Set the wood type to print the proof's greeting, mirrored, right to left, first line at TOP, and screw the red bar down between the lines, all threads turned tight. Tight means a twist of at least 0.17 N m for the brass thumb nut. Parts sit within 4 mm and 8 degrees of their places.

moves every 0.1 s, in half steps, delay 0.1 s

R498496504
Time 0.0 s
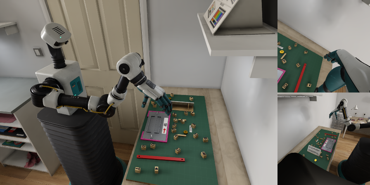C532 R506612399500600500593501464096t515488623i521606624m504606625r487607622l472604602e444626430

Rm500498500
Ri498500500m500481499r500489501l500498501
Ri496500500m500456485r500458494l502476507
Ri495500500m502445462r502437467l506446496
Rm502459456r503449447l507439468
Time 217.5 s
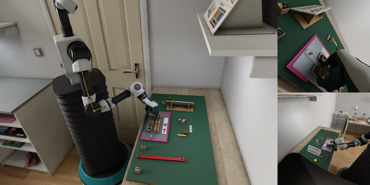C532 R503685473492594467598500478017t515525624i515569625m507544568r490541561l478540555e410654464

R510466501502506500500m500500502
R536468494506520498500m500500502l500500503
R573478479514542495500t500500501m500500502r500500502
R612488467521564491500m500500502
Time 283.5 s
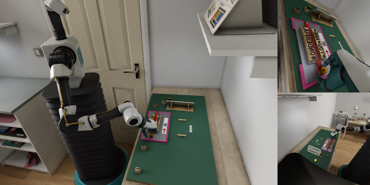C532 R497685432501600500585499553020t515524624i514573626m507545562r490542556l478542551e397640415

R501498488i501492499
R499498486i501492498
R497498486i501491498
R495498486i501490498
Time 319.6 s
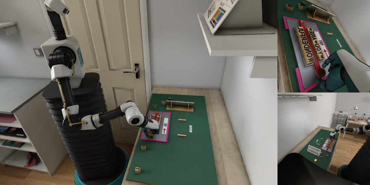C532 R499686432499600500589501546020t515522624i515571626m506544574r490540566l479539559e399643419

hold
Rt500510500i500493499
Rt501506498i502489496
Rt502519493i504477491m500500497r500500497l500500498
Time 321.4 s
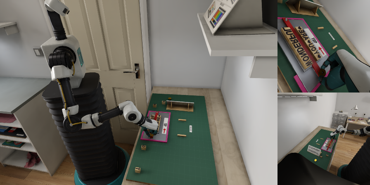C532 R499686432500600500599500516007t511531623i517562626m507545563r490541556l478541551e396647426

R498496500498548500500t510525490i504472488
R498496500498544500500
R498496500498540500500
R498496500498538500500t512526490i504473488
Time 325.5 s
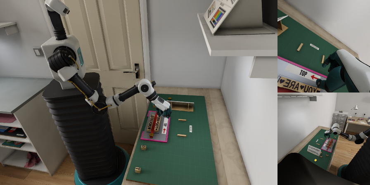C532 R522666452499600499593501463022t515521624i515573625m507543574r490540566l478539559e424648464

R528480524
R507490510
hold
hold
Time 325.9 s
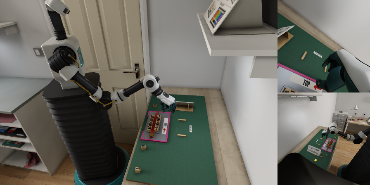C532 R528663456500600499595500467022t515521624i515573625m507543574r490540566l478539559e431644469

hold
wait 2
R496496502
hold
hold
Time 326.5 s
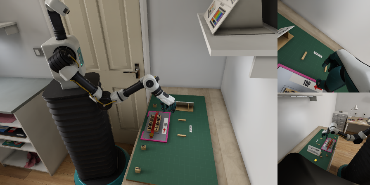C532 R528663457500600499594500467022t515521624i515573625m507543574r490540566l478539559e431644470

hold
B501501503
B503504513
R498498502 B505509530
B508515547
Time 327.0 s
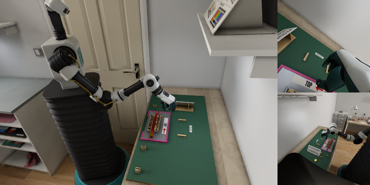C532 R529663461500600500595500470022t515521624i515573625m507543574r490540566l478539559e432644471

B511520560
B512523567
B512523570
B511521566
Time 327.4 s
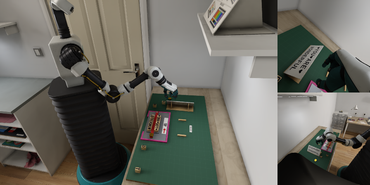C532 R539663498500600499599500487022t515521624i515573625m507543574r490540566l478539559e440644488

B510518557
B508514543
B505508526
hold
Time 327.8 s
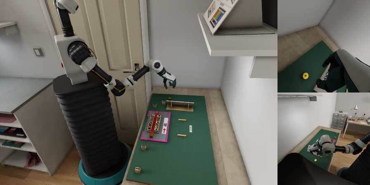C532 R542663529500600499600500502022t515521624i515573625m507543574r490540566l478539559e446644506

hold
hold
hold
hold
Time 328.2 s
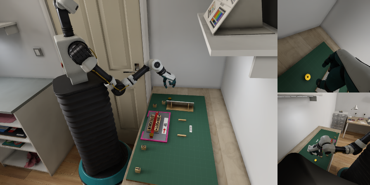C532 R542663530500600500600500502022t515521624i515573625m507543574r490540566l478539559e446644508

hold
hold
hold
hold
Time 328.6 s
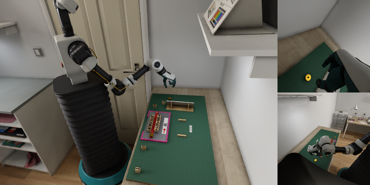C532 R542663531500600499600500502022t515521624i515573625m507543574r490540566l478539559e446644508

R496512500
R496532502
R496560504
R498580504
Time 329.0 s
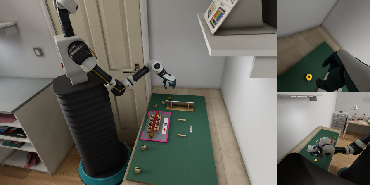C532 R542667530500600500600500502022t515521624i515573625m507543574r490540566l478539559e445644508

R498590504
R496590502502500500500
R496574500
R496552500
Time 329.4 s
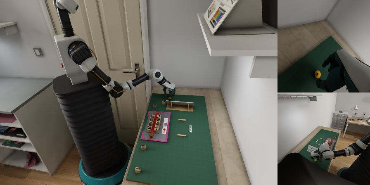C532 R542685531500600500600500502022t515521624i515573625m507543574r490540566l478539559e442646507

R498526500
hold
hold
hold
hold
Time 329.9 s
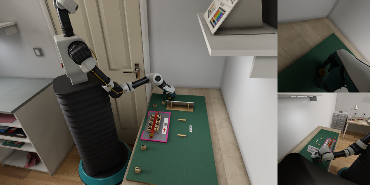C532 R542690531500600500600500502022t515520624i515572625m507543574r490540566l478539559e441647506

hold
R498494500
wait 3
Rt500506500i500494500
Rt500502500i500498500
Rt500507499i500494499m500500499r500500499l501500499
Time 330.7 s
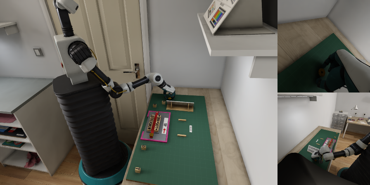C532 R542690531500600500600500502018t515523624i515570625m507543574r490540566l478539559e441647506

Rt500505500i500495500m499500500r500500501l501500500
Rt500504500i500496500
Rt500503500i500497500r500500501
Rt500504500i500496500
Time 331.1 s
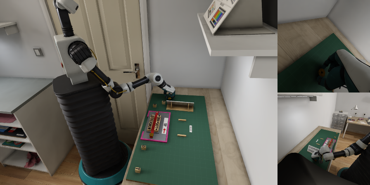C532 R542690531500600500600500502011t515528624i516566625m506543574r490540566l479539559e441647506

Rt500503499i500496499r500500499
Rt501507498i501492498m501500497r500500497l500500498
Rt501509497i501491497
Rt501510498i501491498m500500497r500500497l501500497
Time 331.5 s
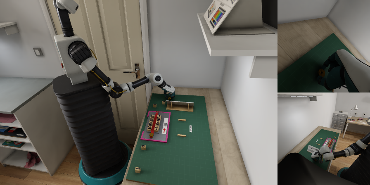C532 R542690531500600500600500502009t515529624i516564625m506543572r490540565l479539558e441647506

Rm500500497r500500497
Rm500500497r500500497l501501497
Ri501491497m500500497r500500497
hold
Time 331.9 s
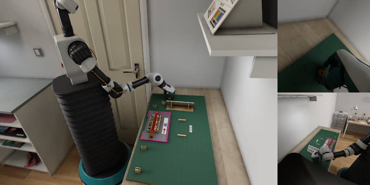C532 R542690531500600500600500502009t515530624i515564625m507543569r490540561l479540555e441647506

Rm500500497r500501497l500500498
R498494502
R498482502
R498468500m500501498r500501498l500501498
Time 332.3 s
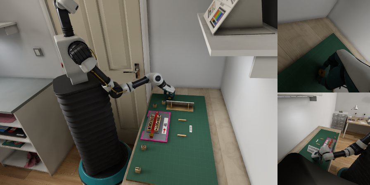C532 R542690531500600500600500502009t515529624i515563625m507543566r490541558l479540553e441647506

R496452498
R492440493
R478414473m500501498r499501499l500501499
R463396448
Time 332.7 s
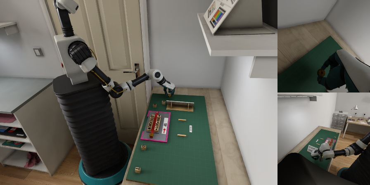C532 R541680530500600500600500502009t515529624i515563625m507544564r490542557l479541551e441647506

R441414417
R425448396
R417482383498498502500
R419496383
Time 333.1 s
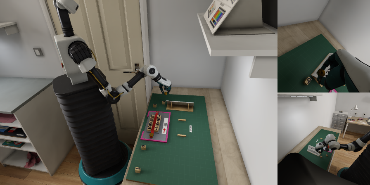C532 R530667514501600500600499502010t515529624i515563625m507545562r490542556l478542551e437651494

R421510385
R425522394
R441552421
R459576448
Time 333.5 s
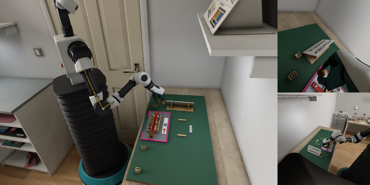C532 R516670492500600500600500503010t515529624i515563625m507545562r490542556l478542551e426650461

R479564477
hold
R500502502
hold
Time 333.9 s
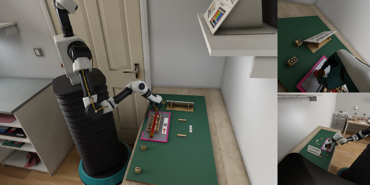C532 R512680487500600500600500503010t515529624i515563625m507545562r490542556l478542551e417647450

hold
hold
hold
hold
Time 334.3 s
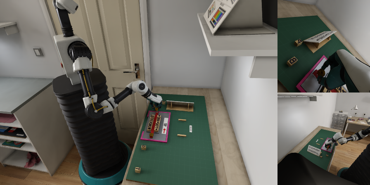C532 R512680487500600500600500503010t515529624i515563625m507545562r490542556l478542551e417647450

R502498504
hold
R500500504
hold
hold
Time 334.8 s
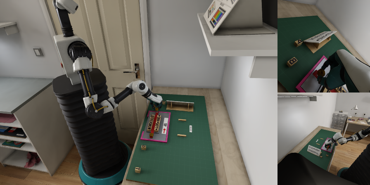C532 R513680487500600500600500503010t515529624i515563625m507545562r490542556l478542551e418647450

hold
R500500502
R500504500
R500508498
R500508498500502500500
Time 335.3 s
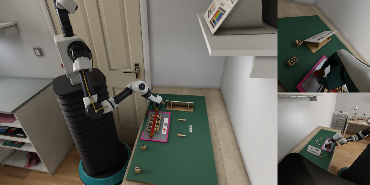C532 R512681487500600500600500503010t515529624i515563625m507545562r490542556l478542551e417647451

R500506500
R500506502
R500506502
R500508502
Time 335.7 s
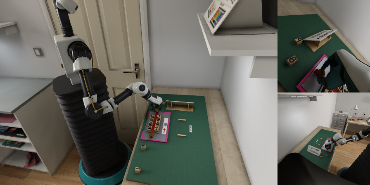C532 R513683486500600500600500502010t515529624i515563625m507545562r490542556l478542551e417648451

R500508502
hold
hold
R498496502
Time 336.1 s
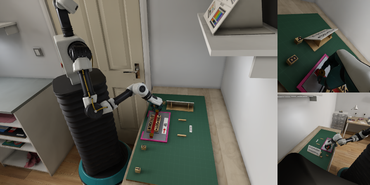C532 R513684487500600500600500502010t515530624i515563625m507545562r490542556l478542551e416648452

hold
R500498502
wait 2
Rt500509497r500501500
R498498502t500505499i501495499
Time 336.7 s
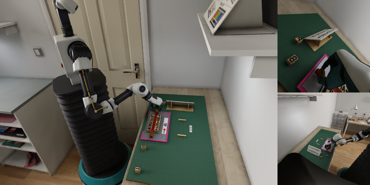C532 R513684487500600500600500502010t515530624i515564625m507545562r490543556l478542551e416648451

R496498502t501500500i500499500r500499500
R492498502t500498500i500502500r500499500
R488498503t500496500i500503500
R486498503
R486498501
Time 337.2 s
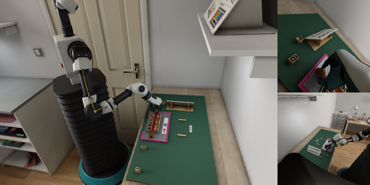C532 R511684487500600500600500502015t515527624i515569626m507545562r490542556l478542551e415648451

R488498497
R490498493
R491500489i500493498
R491500489i500491498
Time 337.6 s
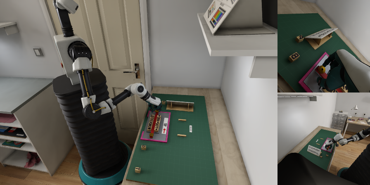C532 R510684486500600500600500502019t515526624i515574626m507545562r490542556l478542551e414647449

R491498487i501490498
R491498491i502490498
R490498495i502490498
R486496499i501491498
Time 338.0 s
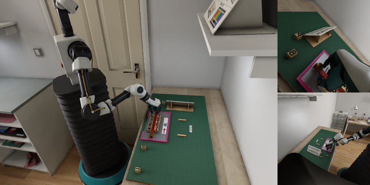C532 R509684483500600500600500502017t515525624i515570625m507545562r490542556l478542551e413645445

R484496501i501491499
R484496503i502492499
R486496507
R489496511
